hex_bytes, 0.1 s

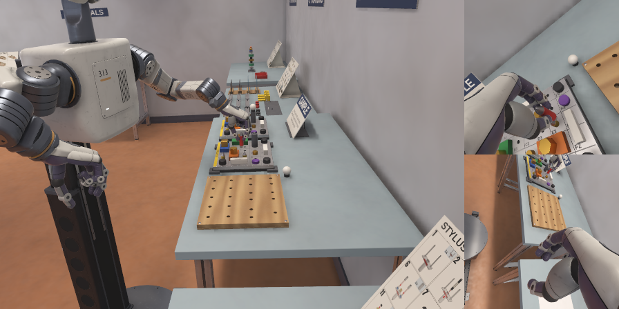R -319 335 622, 0 100 1, 55 -1 84, 39, tips 15 20 124, 24 74 126, 6 74 125, -10 40 66, -22 39 59. L 8 475 1299, 5 100 0, -100 5 -3, 8, tips 15 -36 124, 24 -58 126, 6 -58 125, -10 -43 56, -22 -42 51. Base. Camera 589, -2 39 92, 100 5 0

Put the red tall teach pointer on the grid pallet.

80080080080080080096A8008008008008008008008008008008008008008008006CF7CA81680980C820FFF800800800800800800800800800800800800800800800800800800
